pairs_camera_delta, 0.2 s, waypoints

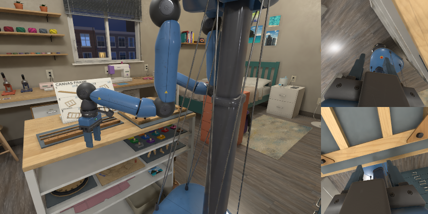R 60 -14 1214, 1 95 31, 84 -18 51, 63. L -296 151 746, 0 95 31, 21 -30 93, 49. Base. Camera 472, -1 -95 -31

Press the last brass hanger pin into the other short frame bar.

R: position x=-62 y=-3 z=+25 rotation rx=-0.2 ry=+11.7 rz=+4.3 grip=-19 | L: position x=+48 y=-18 z=+44 rotation rx=+0.3 ry=+5.4 rz=+1.3 grip=+40 | base forward=+0 left=+0 turn_left=+0.0
